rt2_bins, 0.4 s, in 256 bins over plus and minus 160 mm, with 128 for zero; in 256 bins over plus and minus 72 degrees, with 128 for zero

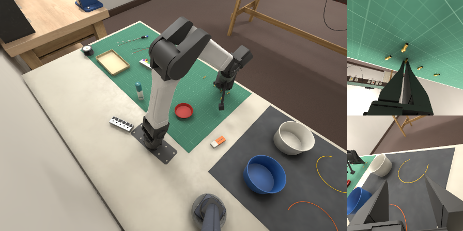R 302 -360 940, 75 55 -37, 44 -83 -35, 75. L 460 245 836, 55 21 -81, -36 93 0, 5. Camera -107 47 1453, 41 37 -83, 66 -75 0

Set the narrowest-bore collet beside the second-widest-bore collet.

0 128 128 128 128 128 128 0 124 131 133 128 130 134 255
